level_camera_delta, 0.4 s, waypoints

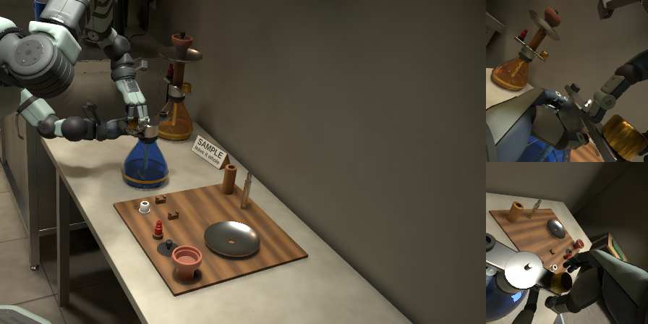R -200 630 1342, 0 100 0, 61 0 -79, 56, tips 13 5 104, 20 73 105, 5 74 105, -8 33 55. L -171 678 1397, 92 0 -40, -40 1 -92, 50, tips 14 -6 104, 19 -69 105, 3 -69 105, -10 -67 102. Base. Camera 834, 7 46 88, 99 -15 0

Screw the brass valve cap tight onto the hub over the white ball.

R502501502500400500501t500500500i500500500m500500500r500500499 L499505500499500502485t500462491i497519497m499511497r501505499 B500500500
